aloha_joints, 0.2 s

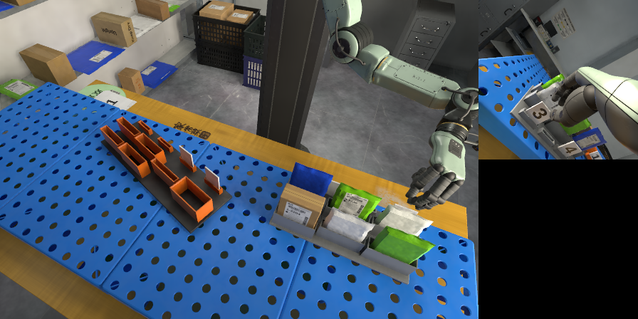R joints -60 27 64 -64 -80 62, 563 415 197, 38 -38 -84, 91 1 41, 19, tips 19 37 148, 31 75 150, 8 75 150, -13 49 80. Torso joints 730. Camera 1048 94 774, -62 -18 -76, -29 96 1
[-1.044, 0.466, 1.122, -1.121, -1.403, 1.080, 0.16, 0.019, 0.037, 0.148, 0.031, 0.075, 0.150, 0.008, 0.075, 0.150, -0.013, 0.049, 0.080, 0.730]

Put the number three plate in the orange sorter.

[-1.042, 0.464, 1.122, -1.119, -1.399, 1.080, 0.16, 0.019, 0.037, 0.148, 0.031, 0.075, 0.150, 0.008, 0.075, 0.150, -0.013, 0.049, 0.079, 0.730]
